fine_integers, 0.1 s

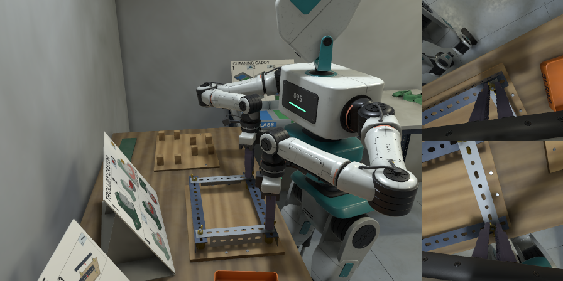R 278 -73 78, -1 0 -100, -63 -78 0, 14. L 351 219 78, 0 -1 -100, 54 84 -1, 14. Base. Camera 797 987 728, -30 -86 -41, -94 34 -2
27764,-7268,7763,-29587,10507,149,1354,35085,21854,7785,-8762,-30164,107,1352,0,0,0

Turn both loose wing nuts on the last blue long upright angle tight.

27756,-7258,7766,-27042,16017,53,4254,35087,21855,7689,-14465,-27865,103,4252,-2,4,1
